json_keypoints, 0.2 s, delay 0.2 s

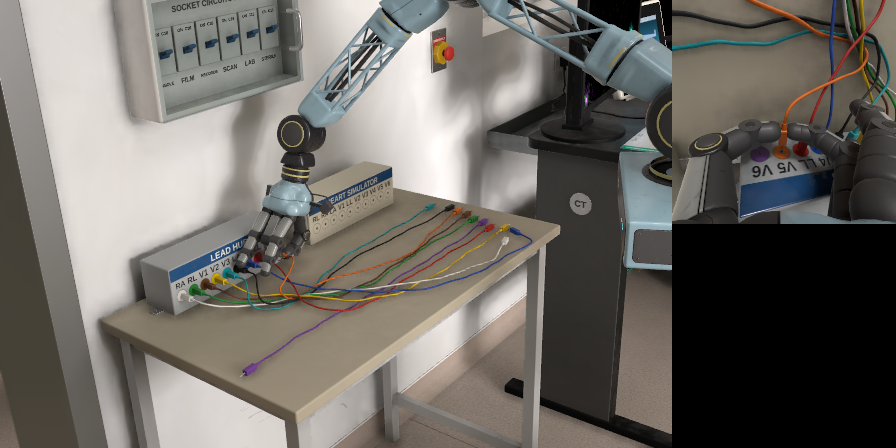R 863 -72 33, 17 24 -96, 29 92 28, 4, tips 0 -15 157, 30 94 176, 0 12 159, -30 102 174. Base. Camera 259 1490 799, 27 -88 -38, -96 -27 -6
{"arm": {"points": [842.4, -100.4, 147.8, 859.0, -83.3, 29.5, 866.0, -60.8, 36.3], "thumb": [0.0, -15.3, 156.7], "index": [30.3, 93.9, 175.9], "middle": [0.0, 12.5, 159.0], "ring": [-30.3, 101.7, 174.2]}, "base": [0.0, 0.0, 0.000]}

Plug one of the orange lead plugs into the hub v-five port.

{"arm": {"points": [851.6, -105.2, 147.7, 869.3, -85.3, 30.3, 875.2, -67.1, 36.0], "thumb": [0.0, -3.4, 150.0], "index": [30.3, 94.1, 175.8], "middle": [0.0, -7.7, 146.8], "ring": [-30.3, 108.0, 169.6]}, "base": [0.1, 0.0, 0.000]}
